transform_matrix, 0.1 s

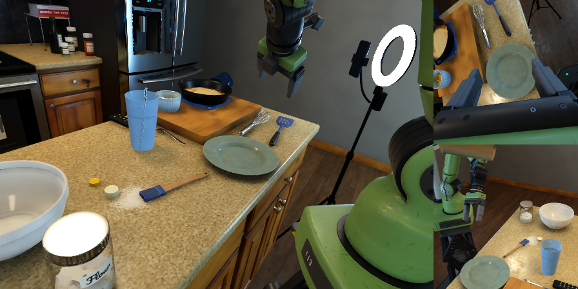R 83 -383 294, -34 -56 -75, -60 75 -29, 82. Camera 380 218 443, -23 -85 -47, -97 19 13
matrix: -0.725 -0.597 -0.345 0.083 -0.350 0.750 -0.562 -0.383 0.594 -0.287 -0.752 0.294; gripper: 0.082

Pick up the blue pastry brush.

matrix: -0.797 -0.558 -0.229 0.117 -0.429 0.791 -0.437 -0.384 0.425 -0.250 -0.870 0.269; gripper: 0.076
